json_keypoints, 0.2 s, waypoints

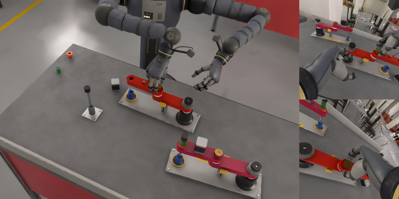R 597 57 163, 0 0 -100, 88 -48 0, 45, tips 15 16 124, 23 77 126, 6 76 125, -10 41 62, -22 40 56. L 529 227 143, 13 -76 -64, -99 -17 0, 56, tips 15 -11 124, 24 -82 126, 6 -82 125, -10 -40 66, -22 -40 59. Base. Camera 1448 40 1077, -64 -1 -77, -8 100 5
{"right": {"points": [597.7, 56.6, 283.2, 568.8, 72.7, 163.3, 626.0, 41.2, 163.1], "thumb": [14.9, 16.0, 123.9], "index": [23.2, 76.6, 125.6], "middle": [5.6, 76.0, 125.0], "ring": [-10.2, 41.0, 61.8], "little": [-22.1, 39.7, 56.3]}, "left": {"points": [514.0, 317.8, 219.8, 491.8, 220.3, 143.2, 567.1, 233.1, 143.2], "thumb": [15.3, -11.0, 124.3], "index": [23.6, -82.1, 125.5], "middle": [5.9, -82.4, 125.5], "ring": [-10.1, -39.9, 66.1], "little": [-21.8, -39.5, 59.1]}, "base": [0.0, 0.0, 0.000]}

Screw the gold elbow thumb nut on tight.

{"right": {"points": [597.4, 56.0, 284.0, 565.4, 63.5, 164.1, 628.8, 49.0, 163.9], "thumb": [14.7, 16.0, 123.8], "index": [23.2, 76.3, 125.6], "middle": [6.6, 77.0, 125.0], "ring": [-10.2, 41.0, 63.8], "little": [-21.1, 39.7, 58.3]}, "left": {"points": [513.8, 317.6, 219.9, 491.9, 220.2, 143.2, 566.8, 233.0, 143.2], "thumb": [15.5, -11.0, 124.4], "index": [23.6, -81.6, 125.5], "middle": [5.8, -82.3, 125.5], "ring": [-10.2, -40.2, 65.5], "little": [-21.8, -39.7, 59.1]}, "base": [0.2, 0.0, 0.000]}
